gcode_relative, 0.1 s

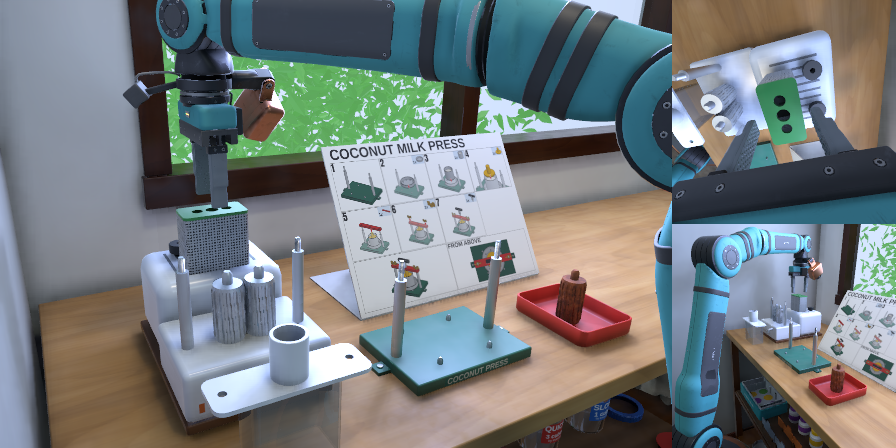R 665 347 1062, 0 0 -100, 100 0 0, 64. Camera -53 550 1265, 83 -46 -32, -48 -88 2

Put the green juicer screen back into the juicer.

G91 G1 X-0.1 Y0.1 Z-4.0
